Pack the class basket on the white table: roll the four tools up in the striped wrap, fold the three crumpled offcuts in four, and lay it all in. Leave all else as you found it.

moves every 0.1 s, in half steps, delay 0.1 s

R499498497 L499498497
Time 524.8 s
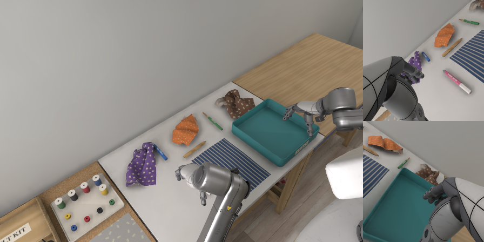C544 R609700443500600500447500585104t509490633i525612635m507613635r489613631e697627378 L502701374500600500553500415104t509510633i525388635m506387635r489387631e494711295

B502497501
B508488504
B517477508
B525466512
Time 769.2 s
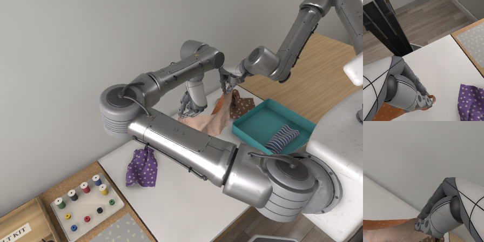C544 R535664463491599511439486578000t516539635i518553635m507549567r489546560e623575479 L493664429452586519445453569000t517458636i519445636m507451568r489454560e461602366

Rt502521492 Lt503476491
Rt502521493 Lt503476491
Rt502521493 Lt503476491
Rt502521493 Lt503476491
Rt502521493 Lt503476491
Rt502521493 Lt503476491
Rt502521493 Lt503476491
Rt502521493 Lt503476491
R501500496t502521493 L500500497t503476491
R500502497t502521492 L498502496499500502500t503476491
R501506498t502521492 L495506493497500500500t503476491
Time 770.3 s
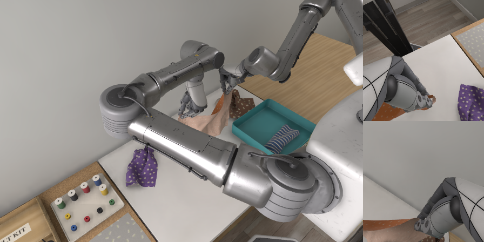C544 R535665463491599511439486578000t516539635i518553635m507549567r489546560e622576479 L492665429452585519445453569000t517458636i519445636m507451568r489454560e461603366

R501512498t502521493 L492510491496500499500t503476491
R502514497t502521493 L489514488496498499500t503476491
R501516498t502521493 L487516487496498502500t503476491
R501516498t502521493 L487516487496500502500t503476491
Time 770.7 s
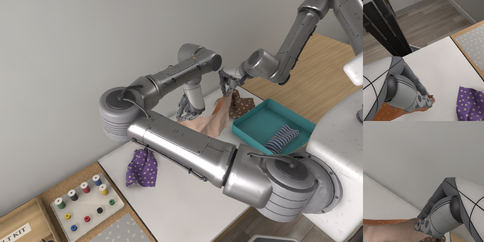C544 R535668463491599511438486578000t516539635i518553635m507549567r489546560e621578480 L490668427452586516444455570000t517458636i519445636m507451568r489454560e460604365

R501516498t502521493 L487516487494500501500t503476491
R502516497t502521493 L487514487494498501500t503476491
R502514497t502521493 L490512490t503476491
Rt502521493 L495506493t503476491
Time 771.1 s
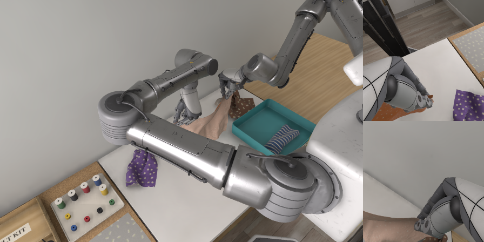C544 R535671463491599511439486578000t516539635i518553635m507549567r489546560e620581481 L487671425451586513444458571000t517458636i519445636m507451568r489454560e460606364

R501502498t502521492 L497502495t503476491
Rt502521492 Lt503476491
Rt502521493 Lt503476491
Rt502521493 Lt503476491
Rt502521493 Lt503476491
Rt502521493 Lt503476491
Rt502521493 Lt503476491
Rt502521493 Lt503476491
R501502498t502521493 L501502498t503476491
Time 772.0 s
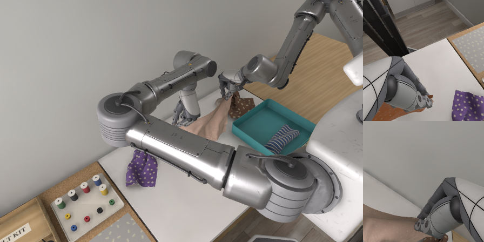C544 R535672463491599511439486578000t516539635i518553635m507549567r489546560e620582482 L487672424451586513444458571000t517458636i519445636m507451568r489454560e459607363

R501506498t502521493 L501508498t503476491
R501512498t502521492e493508502 L501516498t503476491
R501518498t502521492e490510503 L500522497t503476491
R498522499t502521493 L498528499t503476491
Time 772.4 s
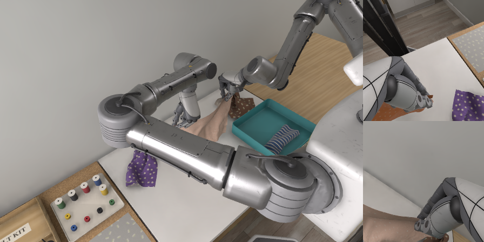C544 R535675463491599511438486578000t516538635i518553635m507549567r489546560e619583482 L486676424451586513444458571000t517458636i519445636m507451568r489454560e459609364

R498524499t502521493 L498532499t503476491
R499526502t502521493 L499534502500500500500t503476491
R499526504t502521493 L498532503t503476491
R497524508t502521493 L495528506t503476491
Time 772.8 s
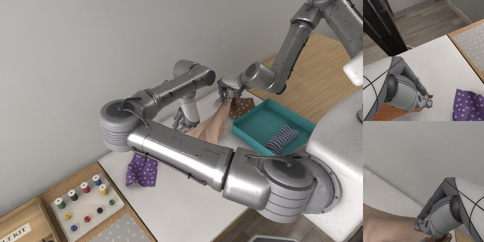C544 R535680464491599511439486578000t516539635i518553635m507549567r489546560e617588483 L486682425451586512444458571000t517458636i519445636m507451568r489454560e459613364

R491524511t502521493 L490524510t503476491
R486522514t502521493 L487524513t503476491
R486522517t502521493e489516501 L486524517t503476491
R485522519t502521492 L487522520t503476491
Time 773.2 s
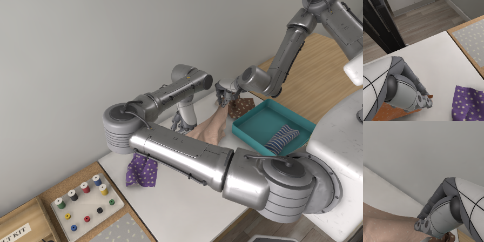C544 R532686468492599511439486578000t516539635i518553635m507549567r489546560e615592484 L482689429451586512444458571000t517458636i519445636m507451568r489454560e460617366

R485520519t502521492 L485520519t503476491
R485520519t502521493 L485520519t503476491
R485520519t502521493 L486520517t503476491
R485520519t502521493 L485520519t503476491e511508519
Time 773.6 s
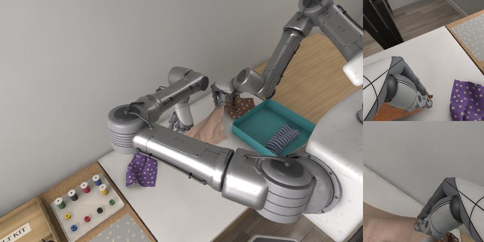C544 R528691473492599511439486578000t516539635i518553635m507549567r489546560e614596484 L479694433451586512443458571000t517458636i519445636m507451568r489454560e462620369

R485520519t502521493e489518501 L485520519t503476491e512510520
R485520519t502521493e489516501 L485520519t503476491
R485520519t502521493e490518503 L485520519t503476491
R486522517t502521493e489522501 L485522519t503476491
